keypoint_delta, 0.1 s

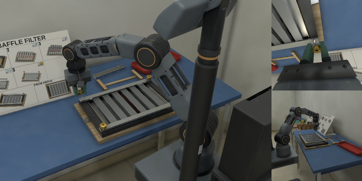R -232 688 1019, 1 100 0, -88 1 -48, 23. Base. Camera 766, 1 56 83, 100 -1 0

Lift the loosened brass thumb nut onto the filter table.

R490500494483500482518500518 B500500500
